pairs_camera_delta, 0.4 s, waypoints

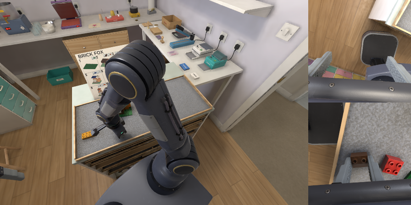R -189 173 668, 0 61 79, -70 -57 43, 30. L -453 255 342, 0 61 79, 76 -51 40, 110. Base. Head -40 52. Camera 661, 0 -61 -79

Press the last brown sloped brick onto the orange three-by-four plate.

R: position x=+0 y=-15 z=-17 rotation rx=-0.3 ry=+0.1 rz=-0.1 grip=-30 | L: position x=+0 y=+0 z=+0 rotation rx=+0.0 ry=-0.1 rz=+0.0 | base forward=+0 left=+0 turn_left=+0.0 | head pan=+0.1 tilt=+0.0
